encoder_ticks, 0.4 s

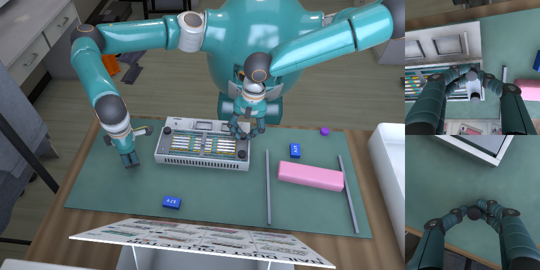R joints 108 91 -74 101 -79 95 -169, 487 -371 828, -14 -6 -99, 89 43 -15, 14, tips 0 -16 146, 12 15 147, -12 15 147. L joints 157 41 -107 112 -61 59 169, 402 -38 869, 4 -7 -100, 19 98 -6, 11, tips 0 15 145, 12 -12 147, -12 -14 146. Torso joints 322. Base. Camera 966 -76 1519, -64 -10 -76, -11 99 -3
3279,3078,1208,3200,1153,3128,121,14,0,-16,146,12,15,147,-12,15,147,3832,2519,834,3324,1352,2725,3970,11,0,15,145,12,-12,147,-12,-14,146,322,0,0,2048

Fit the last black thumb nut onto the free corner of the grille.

3247,3148,1226,3274,1142,3017,123,14,0,-16,146,12,14,146,-12,14,147,3832,2519,834,3324,1351,2725,3971,0,0,-1,138,12,0,142,-12,2,140,322,0,0,2048
